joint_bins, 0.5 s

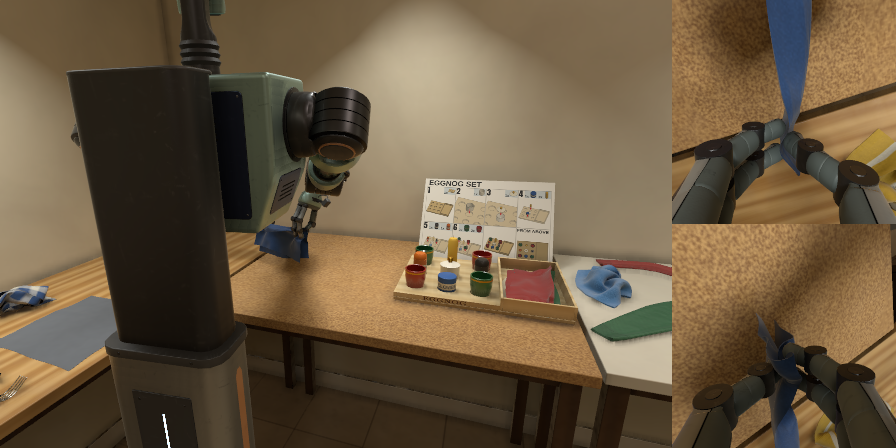R joints 59 -19 33 10 -108 -132, 571 13 128, -35 24 -91, -80 42 42, 0, tips 0 -5 146, 12 7 148, -12 9 148. L joints 56 -7 45 -5 -104 -23, 654 176 128, -6 3 -100, -89 46 7, 0, tips 0 8 147, 12 -7 148, -12 -7 148. Torso joints 739. Base. Camera -596 -389 510, 93 23 -28, 23 -97 -2

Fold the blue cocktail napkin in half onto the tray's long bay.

120 129 135 146 119 150 1 128 128 128 128 128 128 128 128 128 127 128 129 124 124 110 0 128 128 128 128 128 128 128 128 128 128 128 128 128
